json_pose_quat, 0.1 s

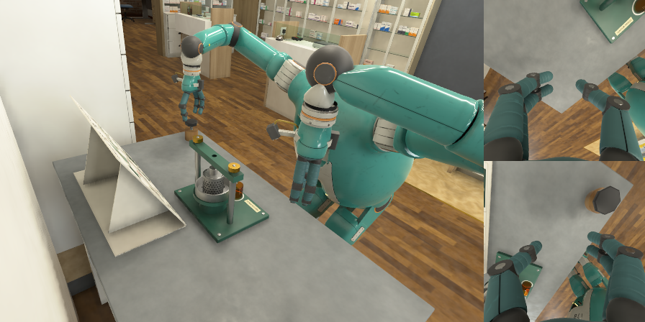R 436 -344 159, 2 1 -100, -78 -63 -2, 70, tips 0 -44 146, 12 43 147, -12 43 146. L 429 289 249, 0 0 -100, -65 -76 0, 35, tips 0 26 145, 12 -25 146, -12 -25 146. Base. Camera 772 640 590, -43 -74 -52, -89 46 8
{"right": {"position": [0.436, -0.344, 0.159], "rotation": [0.007, -0.902, 0.432, -0.006], "gripper": 0.070, "thumb": [0.000, -0.044, 0.146], "index": [0.012, 0.043, 0.147], "middle": [-0.012, 0.043, 0.146]}, "left": {"position": [0.429, 0.289, 0.249], "rotation": [0.002, 0.939, -0.344, 0.002], "gripper": 0.035, "thumb": [0.000, 0.026, 0.145], "index": [0.012, -0.025, 0.146], "middle": [-0.012, -0.025, 0.146]}, "base": [0.000, 0.000, 0.000]}

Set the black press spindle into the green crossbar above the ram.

{"right": {"position": [0.420, -0.399, 0.138], "rotation": [0.003, -0.944, 0.331, -0.006], "thumb": [0.000, -0.044, 0.145]}, "left": {"rotation": [0.002, 0.939, -0.343, 0.000], "middle": [-0.012, -0.026, 0.146]}, "base": [0.000, 0.000, -0.001]}
